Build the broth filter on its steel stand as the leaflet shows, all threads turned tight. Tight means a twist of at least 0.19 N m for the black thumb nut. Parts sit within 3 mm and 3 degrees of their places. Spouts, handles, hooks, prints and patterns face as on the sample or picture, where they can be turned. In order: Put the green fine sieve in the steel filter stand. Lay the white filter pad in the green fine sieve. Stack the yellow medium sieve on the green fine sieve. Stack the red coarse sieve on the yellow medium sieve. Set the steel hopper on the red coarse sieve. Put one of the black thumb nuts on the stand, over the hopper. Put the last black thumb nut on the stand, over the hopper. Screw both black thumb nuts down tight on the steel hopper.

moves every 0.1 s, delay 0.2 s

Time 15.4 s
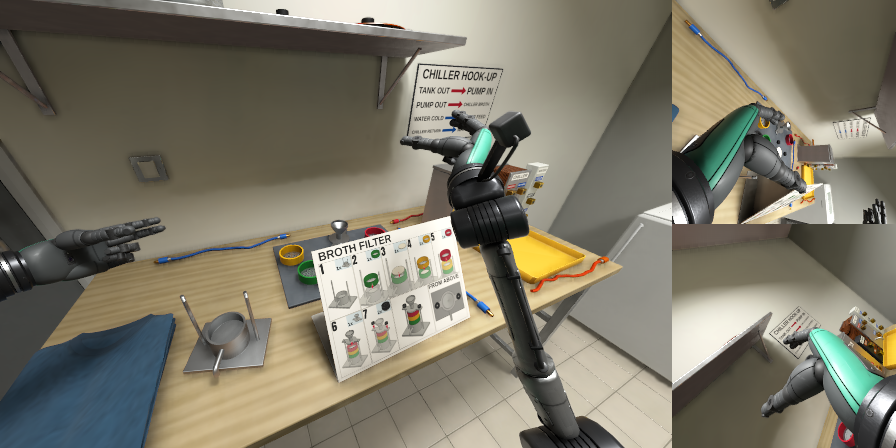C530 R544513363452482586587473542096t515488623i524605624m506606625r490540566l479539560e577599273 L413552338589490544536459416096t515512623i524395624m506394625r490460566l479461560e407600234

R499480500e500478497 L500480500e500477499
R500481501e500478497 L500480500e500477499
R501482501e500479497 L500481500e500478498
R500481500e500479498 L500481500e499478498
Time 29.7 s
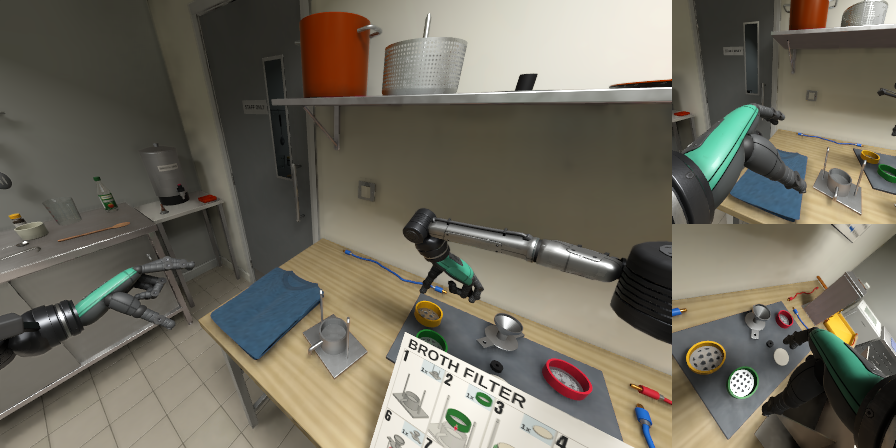C528 R574606360500600500598500481096t515489623i524605624m506605625r490540566l479539560e597544298 L420585336572559536500552415096t515512623i524395624m506394625r490460566l479461560e413605228

L505513495510505516500
L506513495511504515500
L506514495511504515500
L505513496510504516500
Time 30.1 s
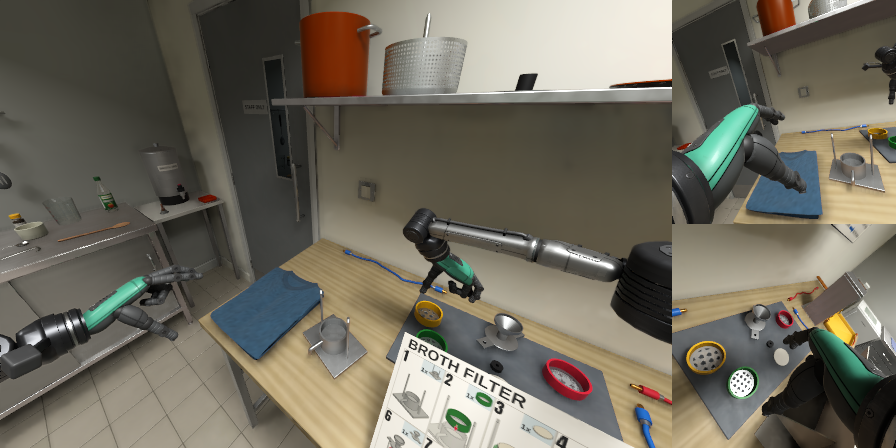C528 R574606360500600500598500481096t515489623i524605624m506605625r490540566l479539560e597544298 L422591334560568542481563424096t515512623i524395624m506394625r490460566l479461560e414606225

L505512496509504515500
L505512496509504513500
L503509497507503510500
L502506498505502507500
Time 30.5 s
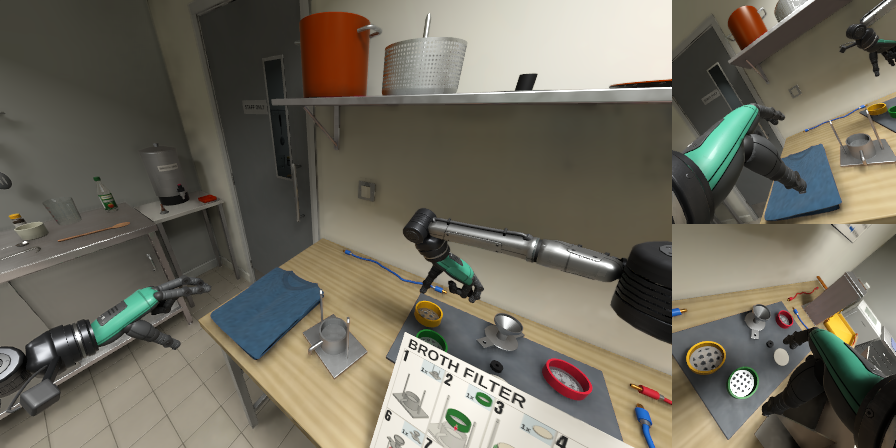C528 R574606360500600500598500481096t515489623i524605624m506605625r490540566l479539560e597544298 L424597332546574549462567436096t515512623i524395624m506394625r490460566l479461560e416607221

hold
L501501499
hold
hold
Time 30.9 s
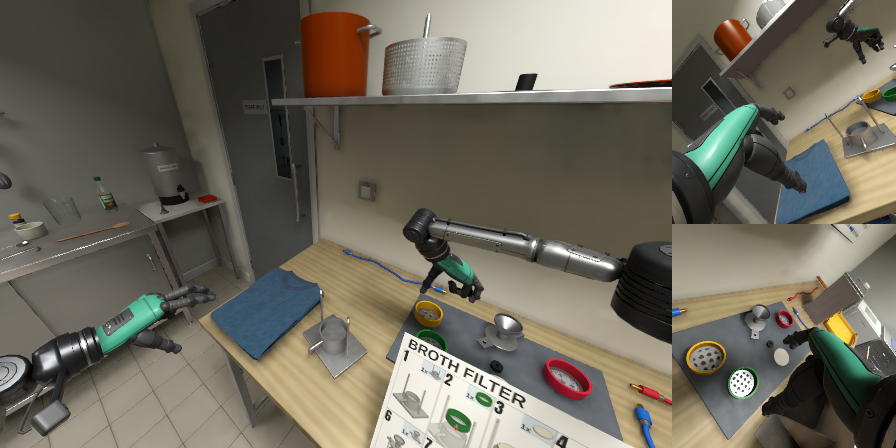C528 R574606360500600500598500481096t515489623i524605624m506605625r490540566l479539560e597544298 L425599332541574553455567441096t515512623i524395624m506394625r490460566l479461560e417607220

hold
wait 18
R500512500
R500527500
R500540500e494512503
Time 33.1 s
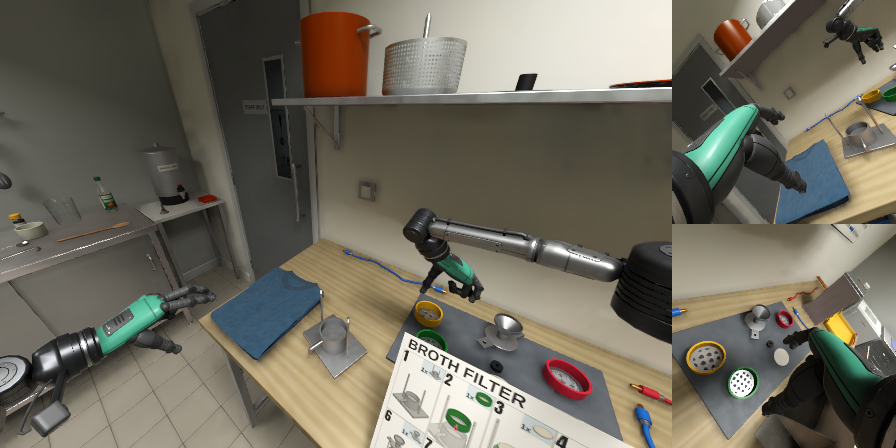C528 R574608360500600500598500481096t515489623i524605624m506605625r490540566l479539560e597545298 L425600332542574553455567441096t515512623i524395624m506394625r490460566l479461560e417607220

R500548500
R499552500
R499552500
R500550500
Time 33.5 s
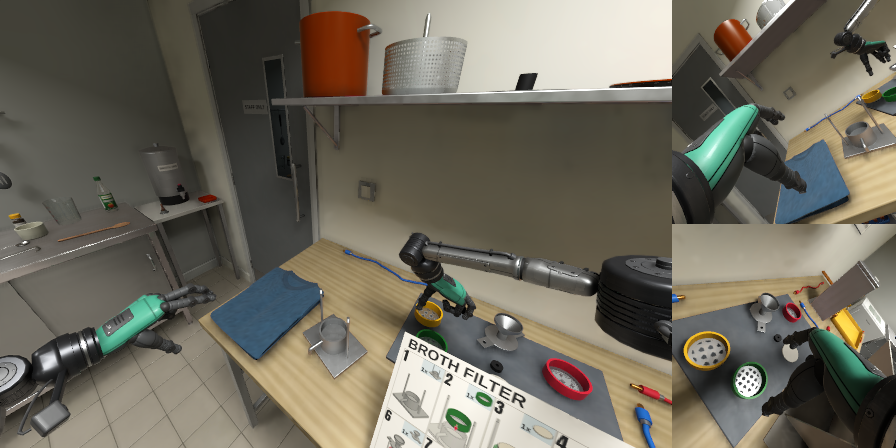C528 R574628360500600500598500481096t515489623i524605624m506605625r490540566l479539560e593552299 L425599332542574553455567441096t515512623i524395624m506394625r490460566l479461560e417607220

R500545500
R500533500e488513502
R500521499e492507502
R500510500
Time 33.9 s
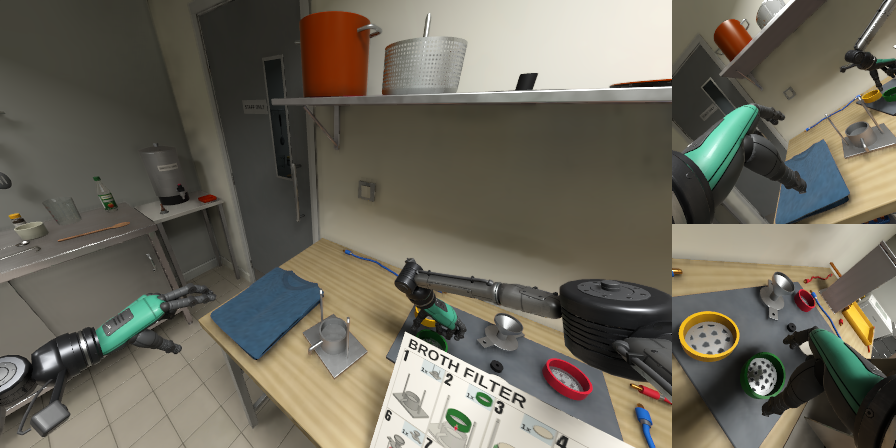C528 R574647360501600500598499481096t515489623i524605624m506605625r490540566l479539560e587561300 L425599332542574553455567441096t515512623i524395624m506394625r490460566l479461560e417607220

R499505500500500501500
L500499500
hold
hold
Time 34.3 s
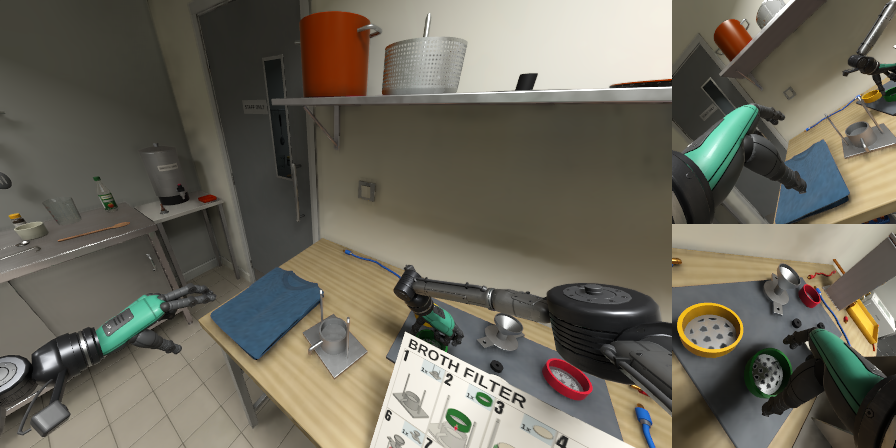C528 R574650360500600500598500481096t515489623i524605624m506605625r490540566l479539560e586562301 L425599332542574553455567441096t515512623i524395624m506394625r490460566l479461560e417607220

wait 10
R502509499
R503518499
R502521500
R500517500
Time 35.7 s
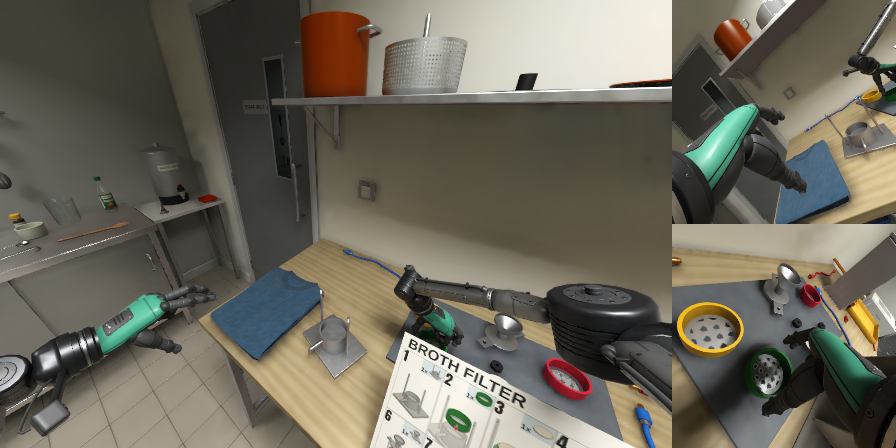C528 R574653360500600500598500481096t515489623i524605624m506605625r490540566l479539560e585564301 L425599332542574553455567441096t515512623i524395624m506394625r490460566l479461560e417607220

R499510500
hold
hold
hold
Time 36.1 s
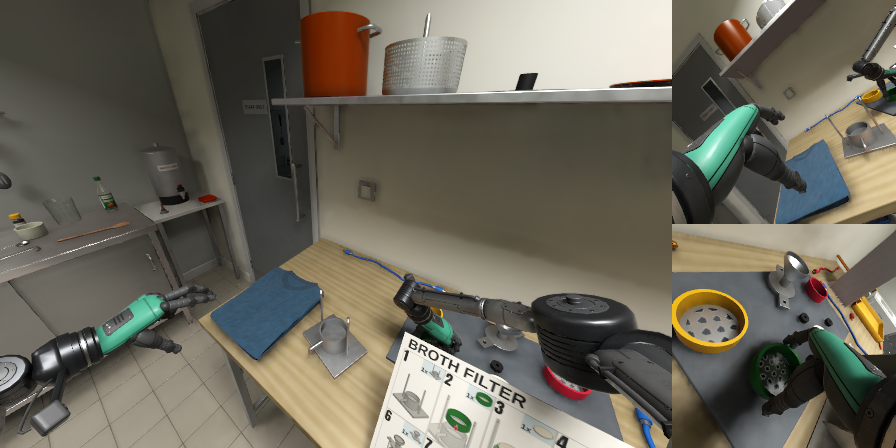C528 R574659360500600500598500481096t515489623i524605624m506605625r490540566l479539560e582567300 L425599332542574553455567441096t515512623i524395624m506394625r490460566l479461560e417607220

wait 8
Rt500510501i500492501m500495500
hold
Rt500508501i500494500m500495500
Rt500502500i500499500m500495500
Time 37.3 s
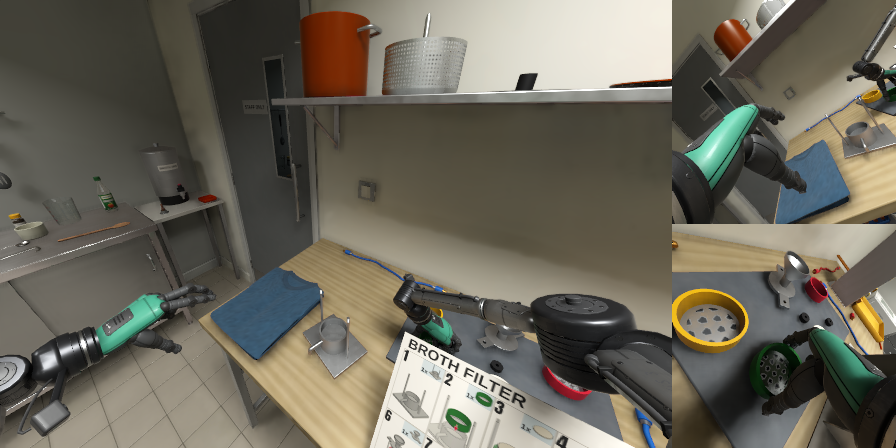C528 R574659360500600500598500481092t515494624i524600625m506603625r490540566l479539560e582567301 L425599332542574553455567441096t515512623i524395624m506394625r490460566l479461560e417607220

R500499500i500500501m500495500
Rm500495500
Rt500511501i500493501m500497500l500500499
Rt500522501i499488501m500493500r500500497l500500497
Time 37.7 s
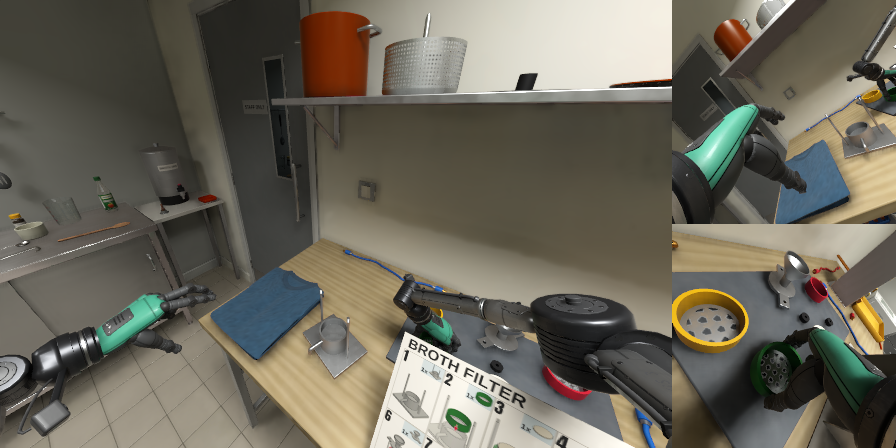C528 R574659360500600500598500481087t515497624i524599626m506598625r490540566l479539560e582567300 L425599332542574553455567441096t515512623i524395624m506394625r490460566l479461560e417607220

Rt501531500i499485501m500488500
Ri499485501m500487500r500500497l501500497
Rt502530499i499484501m500486500r500500497
Rr500500497l501501498
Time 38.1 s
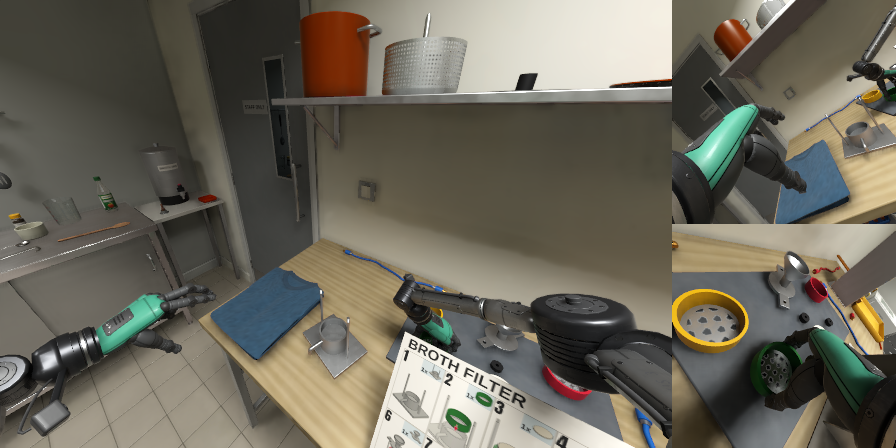C528 R574659360500600500598500481083t515499624i524597625m506597625r490540563l479539557e582567300 L425599332542574553455567441096t515512623i524395624m506394625r490460566l479461560e417607220

R500499500r500500497l500500498
hold
R500498500r500501497l500500498
hold
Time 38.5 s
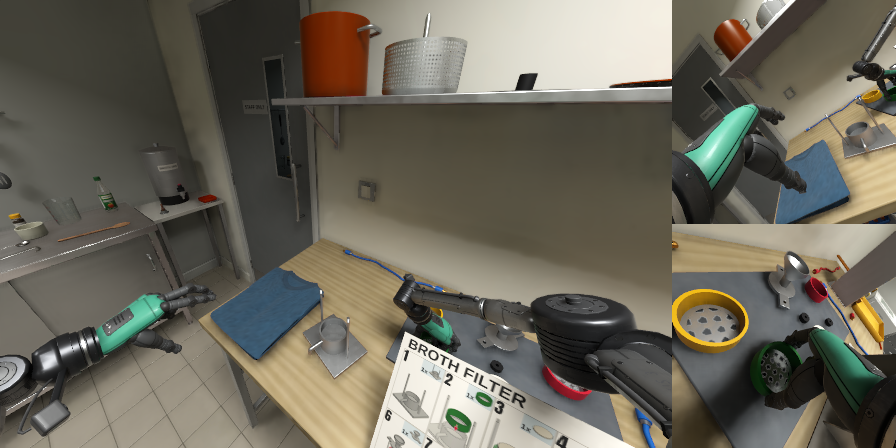C528 R574658360500600500598500481082t515500624i524598625m506597625r490540560l479540554e583567301 L425599332542574553455567441096t515512623i524395624m506394625r490460566l479461560e417607220

R500493500
R499480500r499501499l500501499
R494468500500498499500
R486460501500495499500e510479502
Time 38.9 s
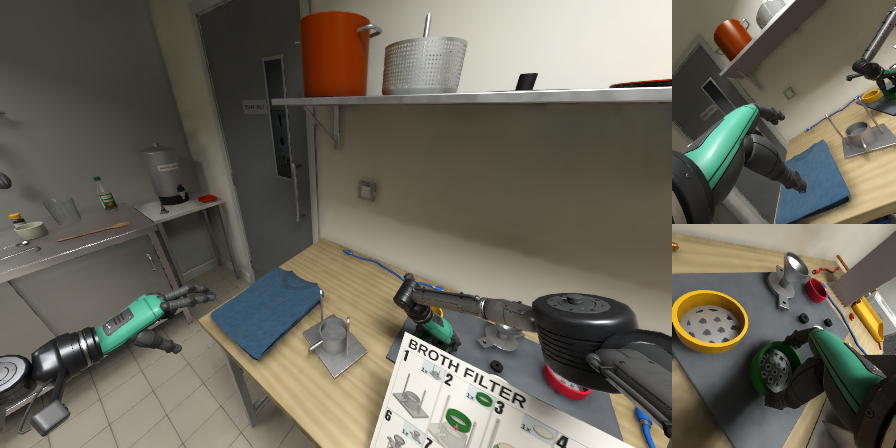C528 R574656360500600500598500481082t515500624i524598625m506597625r491541558l479540552e585565300 L425599332542574553455567441096t515512623i524395624m506394625r490460566l479461560e417607220

R478460502500491500500t502529499r500501499l500501499e506479504
R470465503500486500500e502483504
R464472503500482500500e497487505
R459474504500481500500e491490507
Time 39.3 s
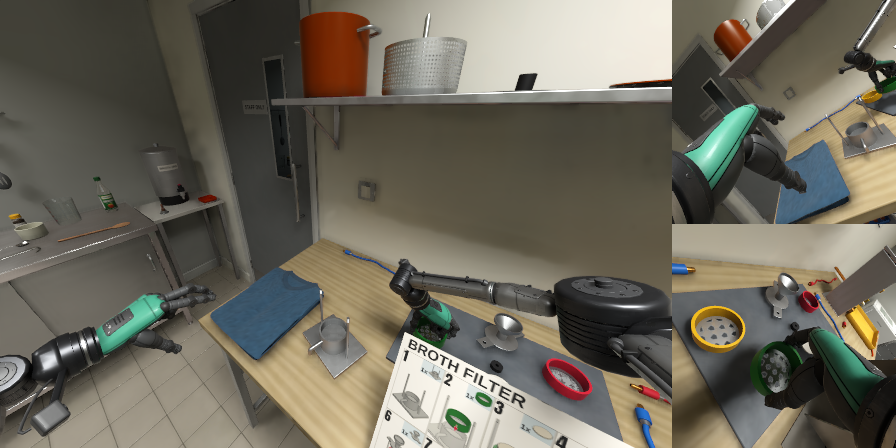C528 R567640361500600501600500491082t515500624i524598625m506597625r490542556l478542551e587557302 L425599332542574553455567441096t515512623i524395624m506394625r490460566l479461560e417607220

R458475504500481500500e488489508
R457476503500481500500e487489508
R457476504500481500500e487489507
R457476504500481500500e484490508
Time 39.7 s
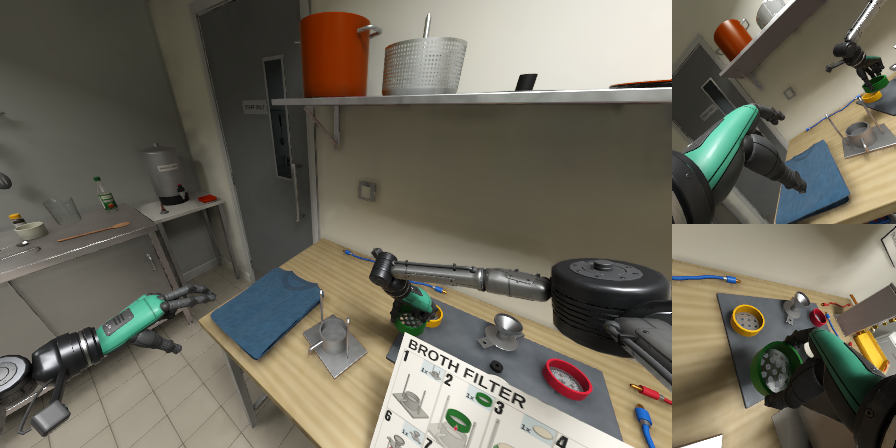C528 R550629363500600501598500519082t515500624i524598625m506597625r490542556l478542551e583552305 L425600332542574553455567441096t515512623i524395624m506394625r490460566l479461560e417607220

R457475504500481500500e484489507
R457475504500481500500e483488507
R458475504500481500500
R458476503500481500500
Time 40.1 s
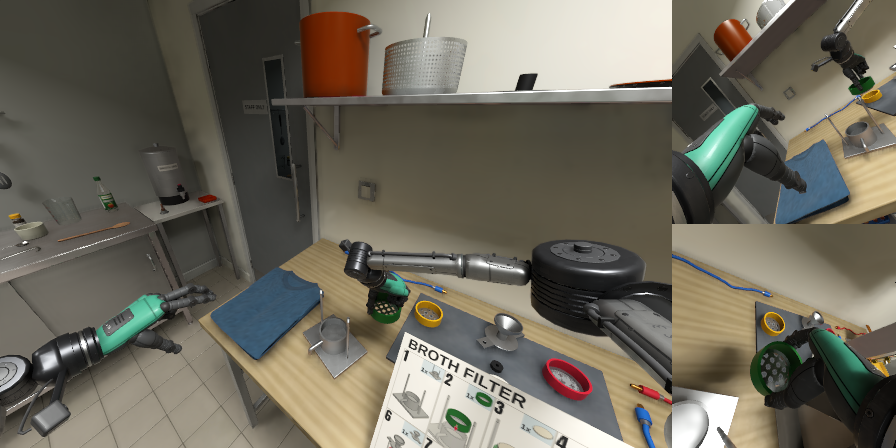C528 R531619364500600500589500546082t515500624i524598625m506597625r490542556l478542551e576547308 L425600332542574553455567441096t515512623i524395624m506394625r490460566l479461560e417607220

R458475504501481500500
R458476503500481500500
R461482503500482501500e481491504
R468496503500485501500e482495503
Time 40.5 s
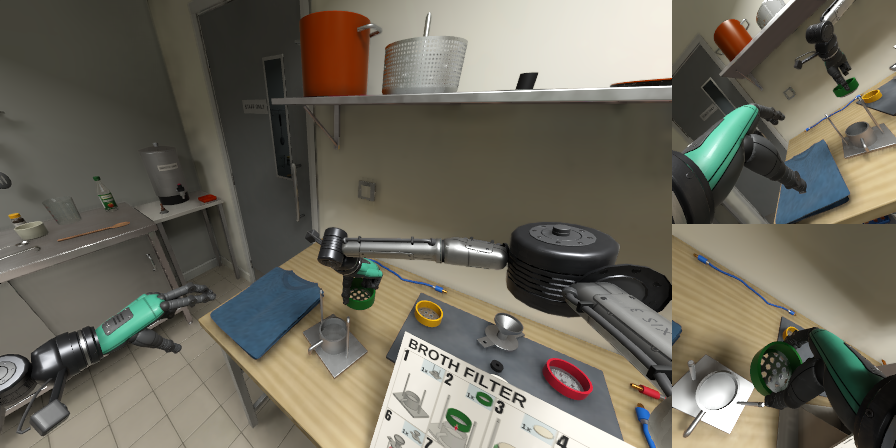C528 R513608366501600500572499570082t515500624i524598625m506597625r490542556l478542551e567543310 L425599332542574553455567441096t515512623i524395624m506394625r490460566l479461560e417607220

R478508502500490500500
R489514501
R498516500501499501500
R501509500
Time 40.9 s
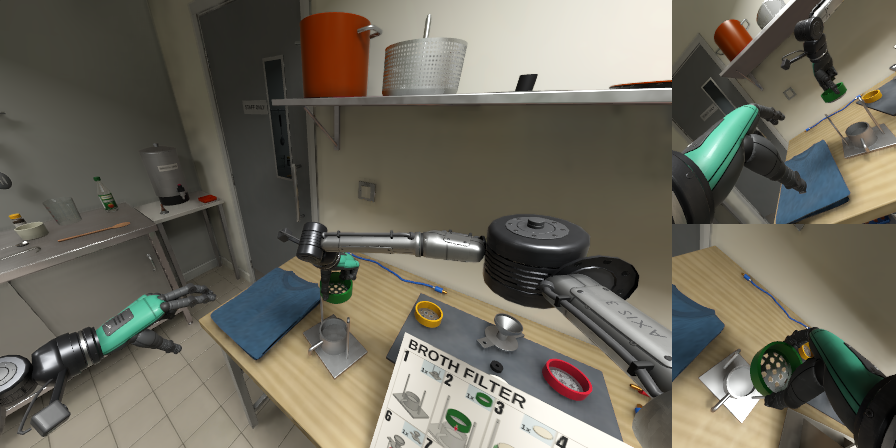C528 R500608368501600500557500582082t515500624i524598625m506597625r490542556l478542551e561544311 L425600332542574553455567441096t515512623i524395624m506394625r490460566l479461560e417607220

R501503500
R500500500500500500500
hold
hold
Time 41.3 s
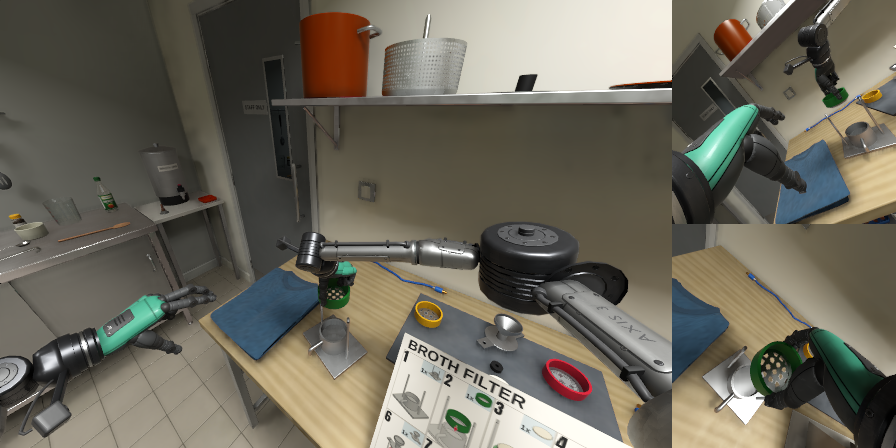C528 R500612368500600500557500582082t515500624i524598625m506597625r490542556l478542551e561545311 L425600332542574553455567441096t515512623i524395624m506394625r490460566l479461560e417607220

hold
R500512500498500499500
R499526501497500499500
R499539501497500499500
R499545501e488520498
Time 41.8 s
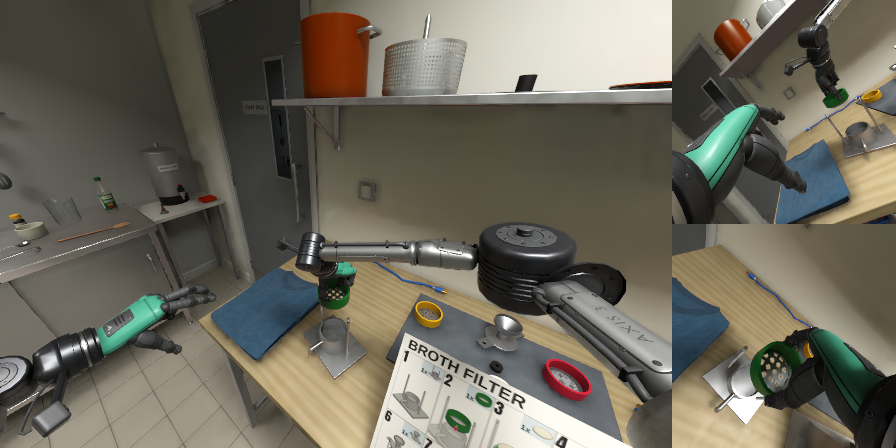C528 R500616368501600498557501582082t515500624i524598625m506597625r490542556l478542551e559548311 L425600332542574553455567441096t515512623i524395624m506394625r490460566l479461560e417607220

R499546500e488520497
R500542499e488520497
R501530499
R500520499
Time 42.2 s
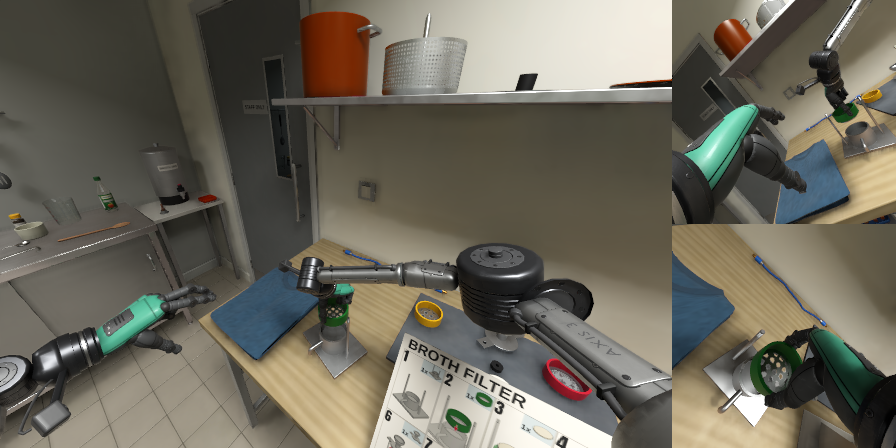C528 R500634368502600496557502582082t515500624i524598625m506597625r490542556l478542551e554556309 L425600332542574553455567441096t515512623i524395624m506394625r490460566l479461560e417607220

R500510500
R500504500
hold
Rt500529499r500501499
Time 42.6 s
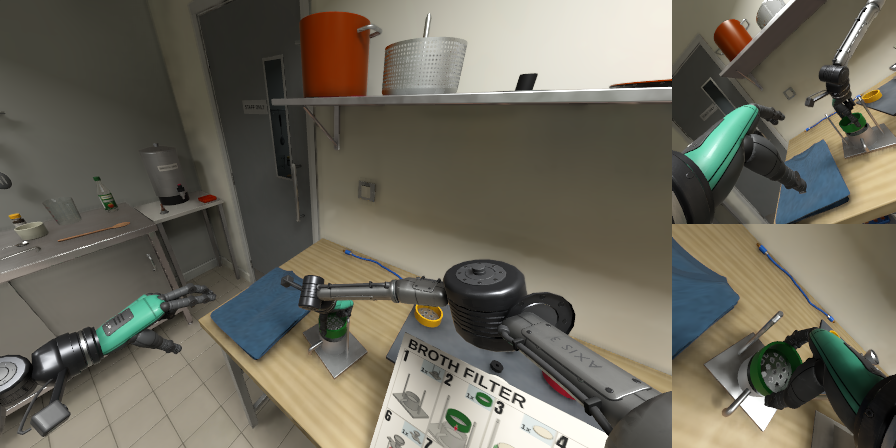C528 R500642368501600497557502582082t515500624i524598625m506597625r490542556l478542551e553559309 L425599332542574553455567441096t515512623i524395624m506394625r490460566l479461560e417607220

hold
hold
R500504500
R500509500
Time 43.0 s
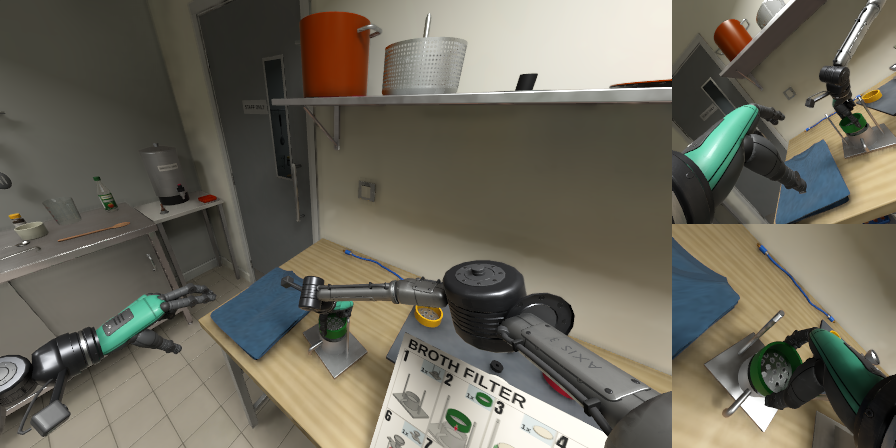C528 R500642368501600497557502582082t514500624i524598625m506597625r490543556l478542551e553559309 L425599332542574553455567441096t515512623i524395624m506394625r490460566l479461560e417607220

R500511500
R500508500
R500504500
R500501500t502528499
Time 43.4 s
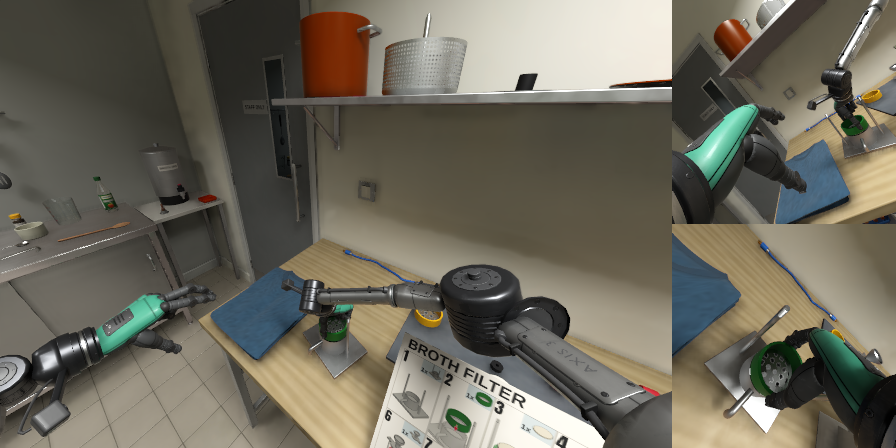C528 R500646368501600497557502582082t514500624i524598625m506597625r490543556l478542551e551562308 L425599332542574553455567441096t515512623i524395624m506394625r490460566l479461560e417607220

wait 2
Rt501515501i499492501m500493500
Rt499500500i500500501m500500501
Rt500499500i500501500m500501500
Rt500499500i500501500m500501500
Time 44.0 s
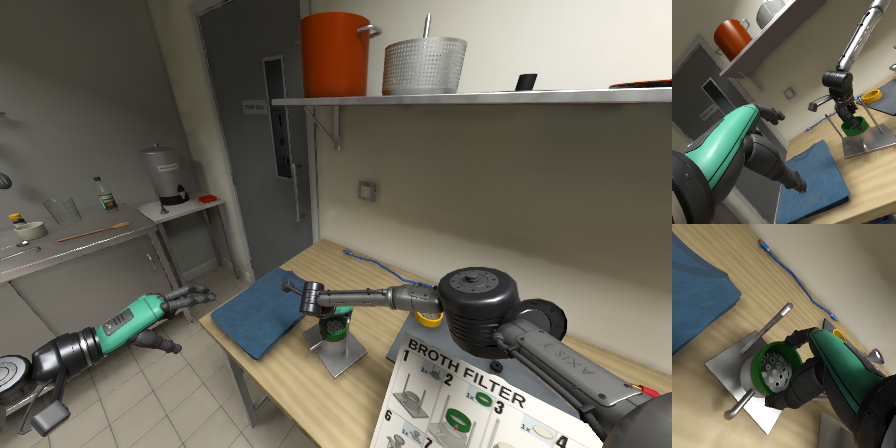C528 R500646368501600497557502582085t514499624i524599625m506598626r490543556l478542551e551562308 L425599332542574553455567441096t515512623i524395624m506394625r490460566l479461560e417607220

Rt500499500i500502500m500502500
Rt500498500i500503500m500503500
Rt500491499i500506499m500507500r500499504l501498502
Rt501492499l501497503
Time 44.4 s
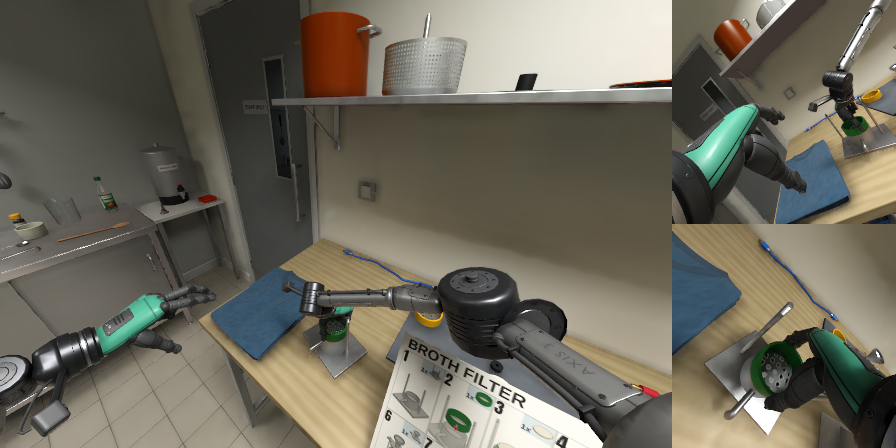C528 R500646368501600497557502582090t514496624i524602625m506600626r490543556l478542551e551562308 L425599332542574553455567441096t515512623i524395624m506394625r490460566l479461560e417607220

Ri500502500m500503500r500498506l500498506
Rt501500500r500499504
R500499500i500499500l500500503
Rr500500502l501500502
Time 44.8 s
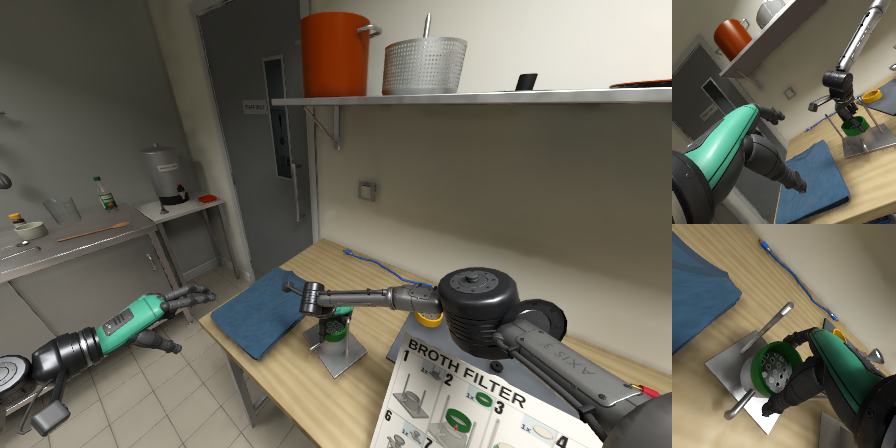C528 R500646368501600497557502582096t515488623i524606624m506606626r490541562l478539557e551562308 L425599332542574553455567441096t515512623i524395624m506394625r490460566l479461560e417607220

R500491500r500500502
R501478500r500500502l500500502
R501464500r500500502
R501453500l500500501e511474507
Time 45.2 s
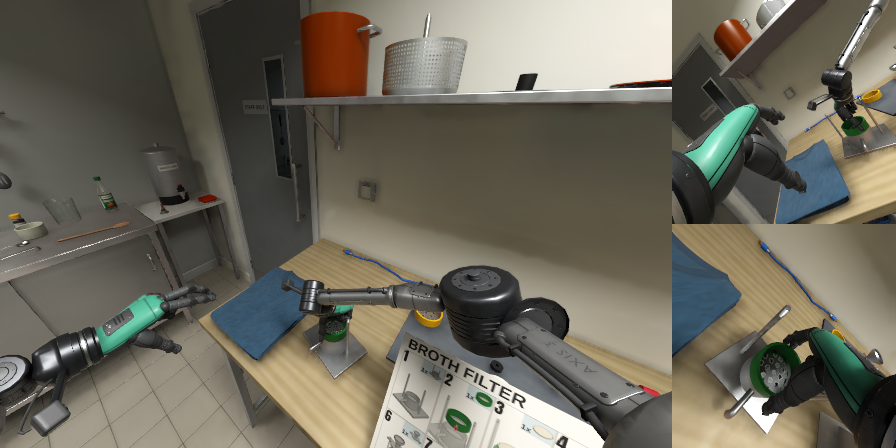C528 R500642368501600497557502582096t515489623i524605624m506606626r490541564l479539559e553560308 L425599332542574553455567441096t515512623i524395624m506394625r490460566l479461560e417607220

R500446500
R500444499
R505448498499501500500 L500500500500500501500
R513454496500503500500e517476501
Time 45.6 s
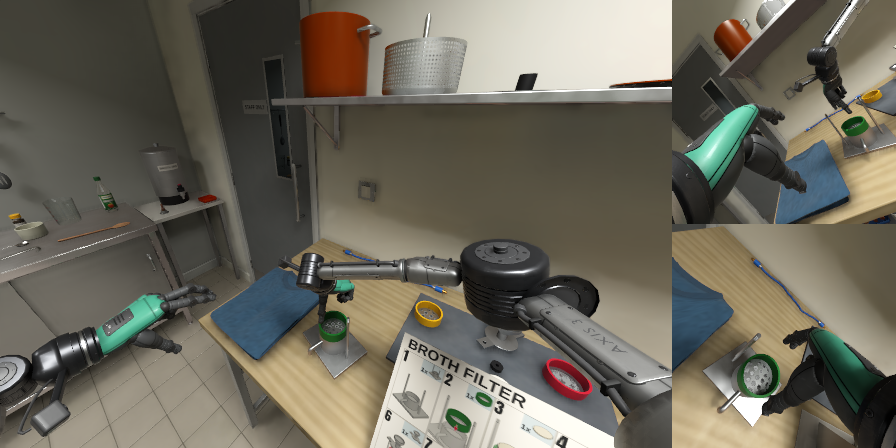C528 R500620368501600497557502582096t515489623i524605624m506606626r490541566l478539560e558549311 L425599332542574553455567441096t515512623i524395624m506394625r490460566l479461560e417607220

R522467492502508500500
R532485489504513500500
R537499487507516500500
R538506486510516501500
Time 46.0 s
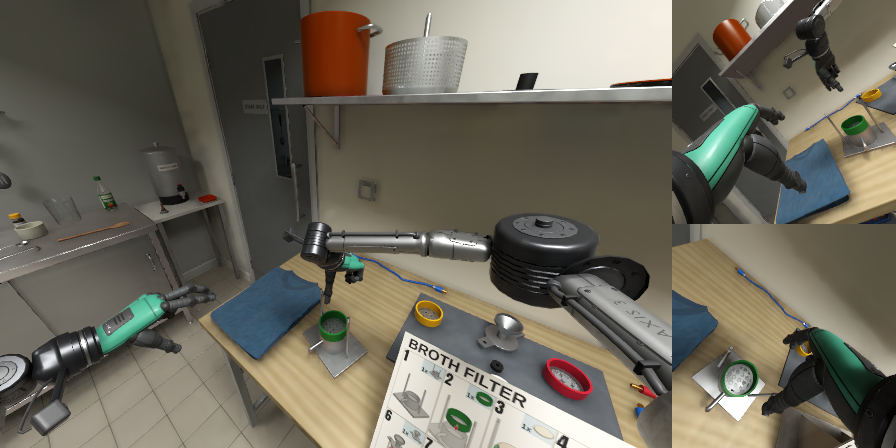C528 R509606365501600500566499575096t515489623i524605624m506606626r490541566l478539560e568541310 L425599332541575553454567441096t515512623i524395624m506394625r490460566l479461560e417607220

R537508486512515502500
R535509486513514502500e527503491
R534509486513514503500
R534508486513514504500
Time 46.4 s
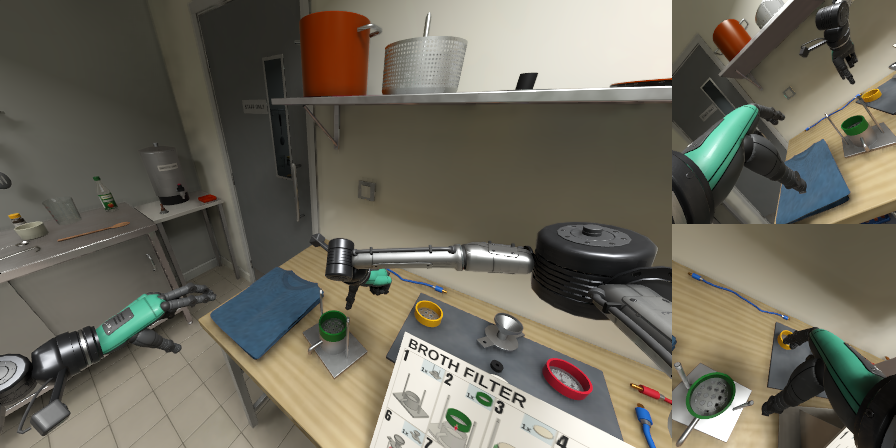C528 R524609359500598518581489558096t515489623i524605624m506606626r490541566l478539560e581543307 L425599332541575553454567441096t515512623i524395624m506394625r490460566l479461560e417607220

R536508486512514504500
R537508486512514505500
R539509485510515506500e529504482
R542510484507516507500e528503480
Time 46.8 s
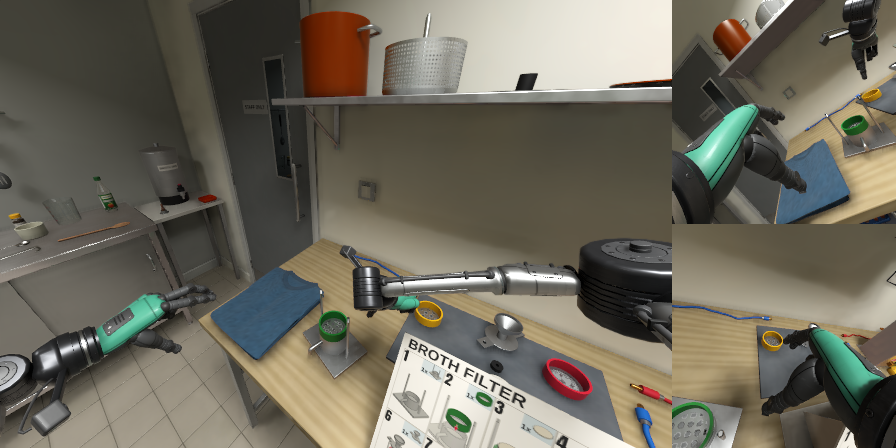C528 R540612354499593537592486537096t515489623i524605624m506606626r490541566l478539560e593547301 L425599332541575553454567441096t515512623i524395624m506394625r490460566l479461560e417607220

R545510485504516507500e529502477
R546510485500516507500
R545509486495516507500
R543508487491516507500
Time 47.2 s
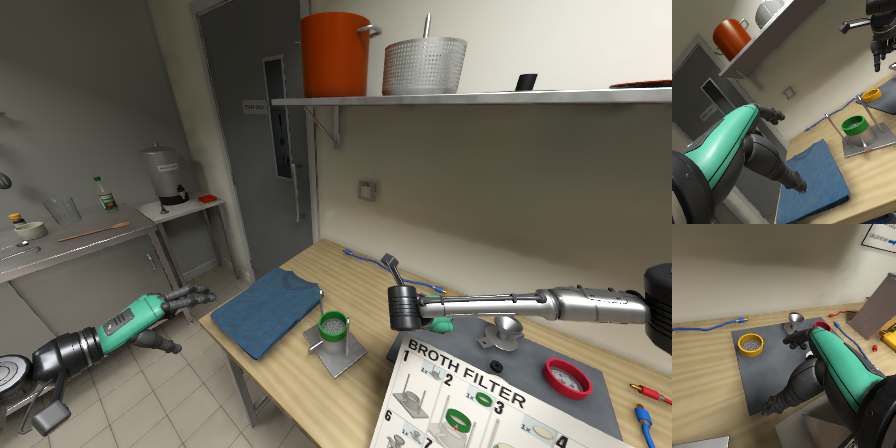C528 R559616348499590543599494514096t515489623i524605624m506606626r490541566l478539560e606548291 L425600332541575553454567441096t515512623i524395624m506394625r490460566l479461560e417607220

R540507488489515506500
R537507489487514504500
R535506491487513503500
R534506491487513503500e507495491
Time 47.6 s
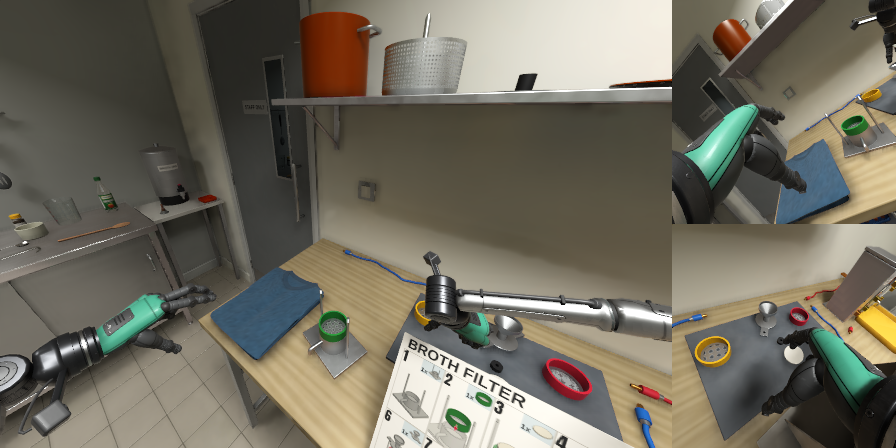C528 R576620341499596529600503491096t515489623i524605624m506606626r490541566l478539560e614547281 L425600332541575553454567441096t515512623i524395624m506394625r490460566l479461560e417607220

R535506490487514503500
R537507490487515502500
R538509489488515501500
R538511489490516501500
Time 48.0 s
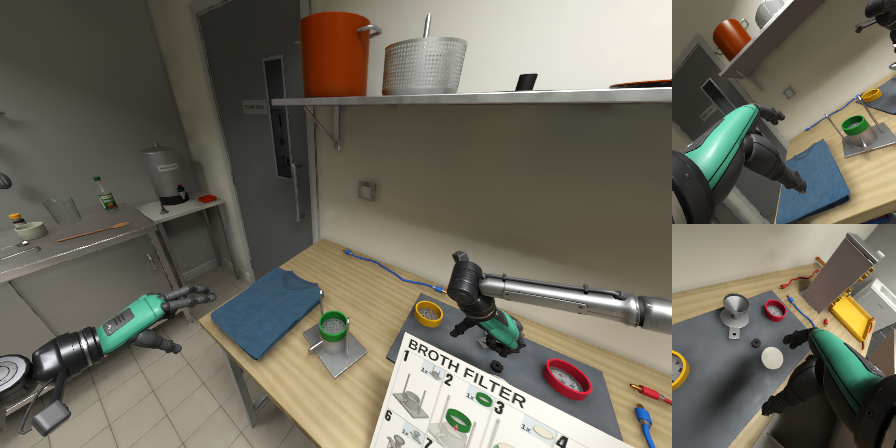C528 R592623336499599511595504469096t515489623i524605624m506606626r490541566l478539560e617546277 L425600332541575553454567441096t515512623i524395624m506394625r490460566l479461560e417607220

R534520490494515500500
R528532491497511500500
R518542494499506500500
R507547498e491511511
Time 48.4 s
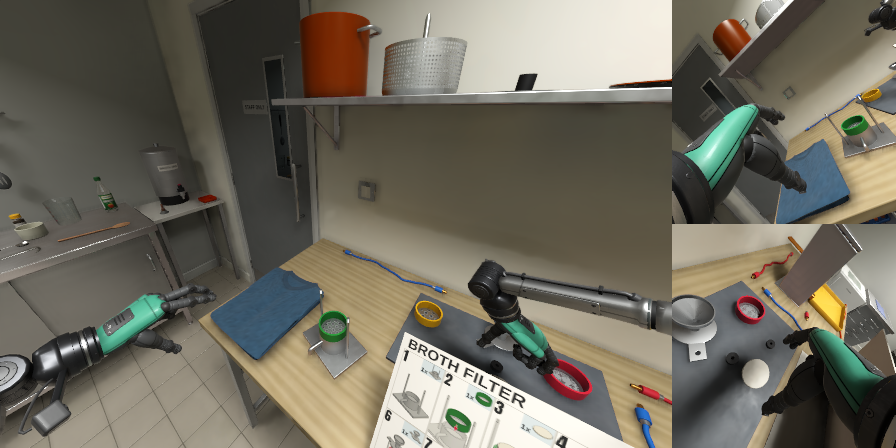C528 R606632331499600500587501450096t515489623i524605624m506606626r490541566l478539560e617548276 L425600332541575553454567441096t515512623i524395624m506394625r490460566l479461560e417607220

R501542500
R499529500
R499517499
R500507499
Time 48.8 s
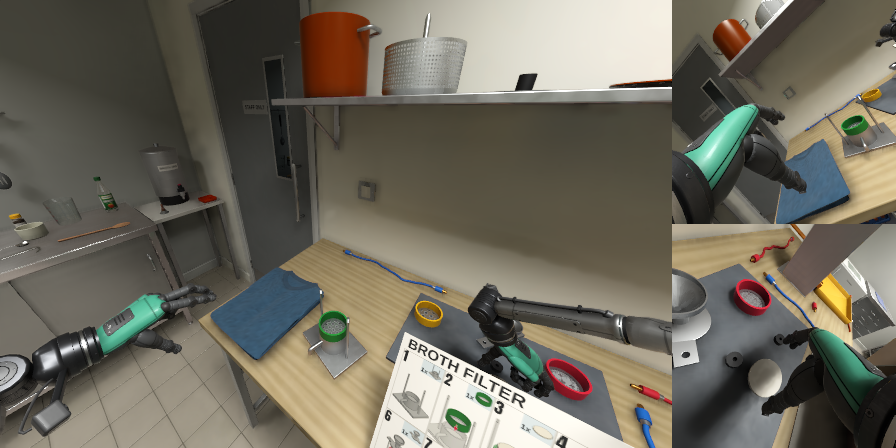C528 R608649331499600500586500448096t515489623i524605624m506606626r490541566l478539560e614553280 L425600332541575553454567441096t515512623i524395624m506394625r490460566l479461560e417607220

R500502500 L500499499
hold
hold
hold
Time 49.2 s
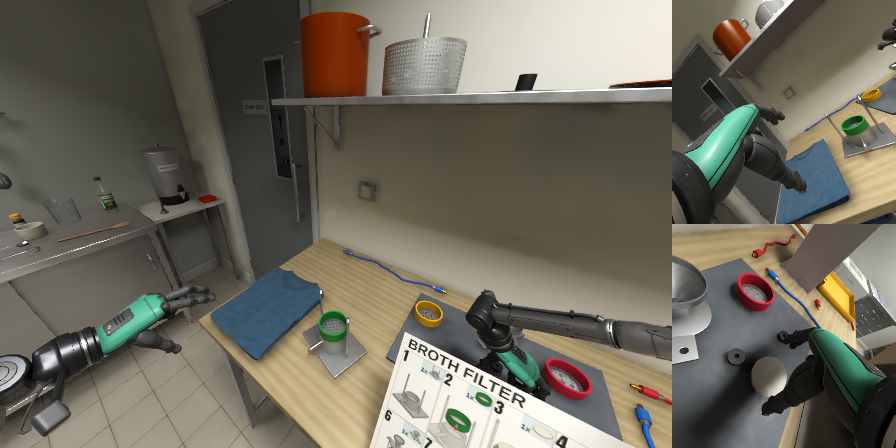C528 R608651331500600500586501449096t515489623i524605624m506606626r490541566l478539560e613554281 L425599332541575553454567441096t515512623i524395624m506394625r490460566l479461560e417607220

hold
hold
hold
hold
R500500500
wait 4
R498511499t500506501i500493501m500496499
R497521499499500500500
R497523499m500495500
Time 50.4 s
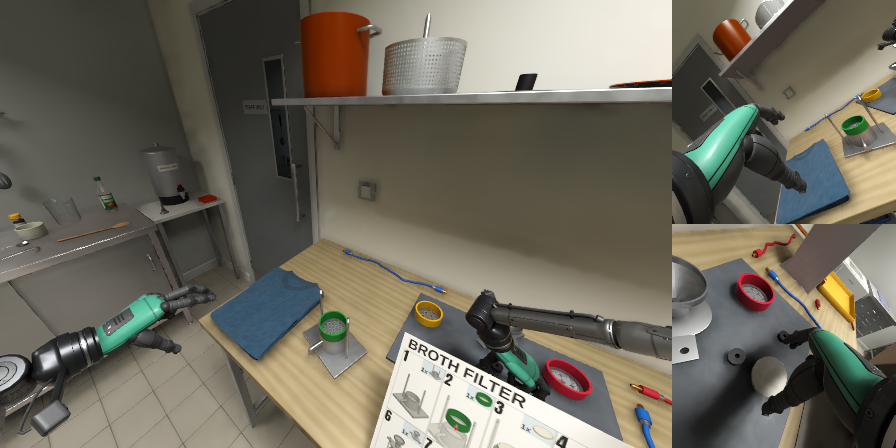C528 R608652331500600501586501448096t515489623i524605624m506605626r490541566l478539560e612555281 L425599332541575553454567441096t515512623i524395624m506394625r490460566l479461560e417607220

R498518500t500504501i500498501m500498501
R500510500t500501500i499500500m500497500
hold
Ri500501500
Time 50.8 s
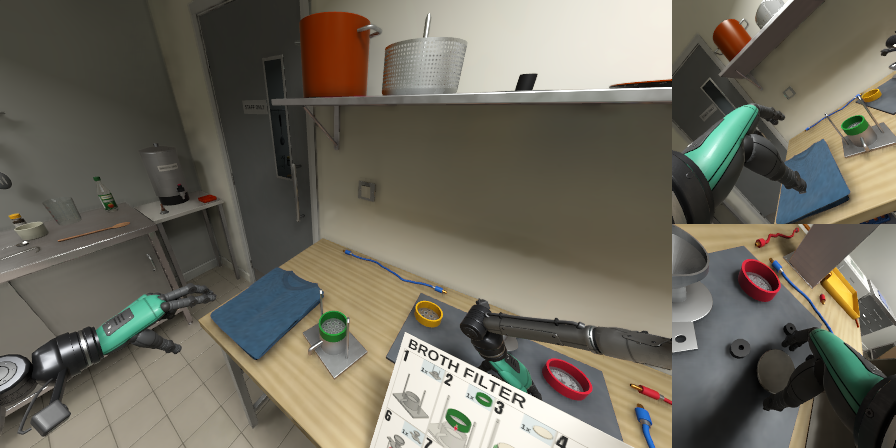C528 R607661330500600499586500448088t515496625i524598626m506600626r490541566l478539560e609559283 L425600332541575553454567441096t515512623i524395624m506394625r490460566l479461560e417607220

hold
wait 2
Rt499505500i500496500m500494500
hold
Rt500505500i500496500m500495500
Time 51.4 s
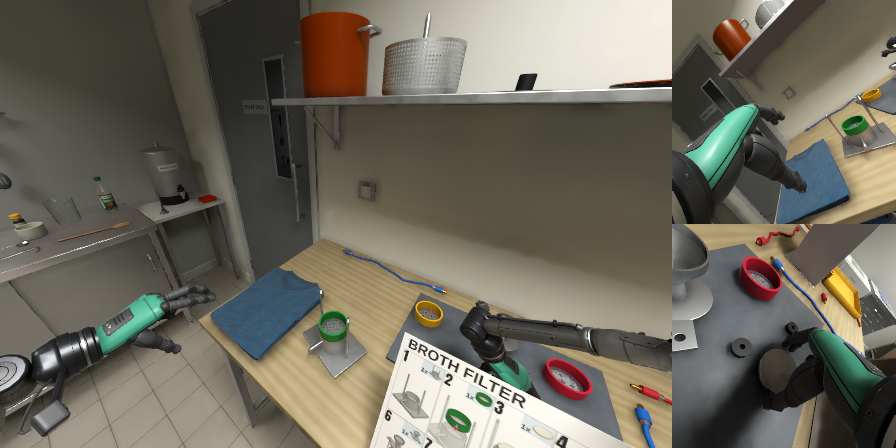C528 R608661330500600500586500449087t515496624i524598626m506598625r490541566l478539560e609559284 L425599332541575553454567441096t515512623i524395624m506394625r490460566l479461560e417607220

Rt500505500i500497500m500495500
Rt500505500i500496500m500495500
Rt500505500m500495500
Rt500499500i500496500m501500500
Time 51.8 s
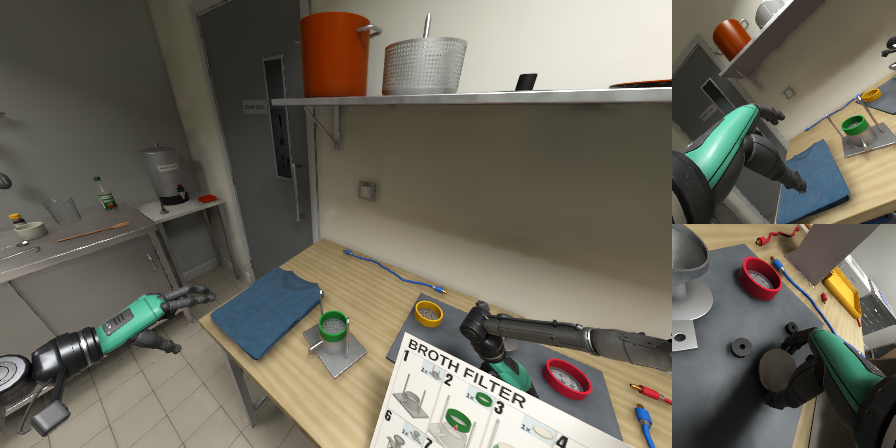C528 R608661330500600500586500449073t515503624i524593626m506590625r490541566l478539560e609559284 L425599332541575553454567441096t515512623i524395624m506394625r490460566l479461560e417607220

Rt500499500
Ri500496500
Rt500504500i500501500m500498500
Rt500510500i500499500m499496500r500500499l501500498
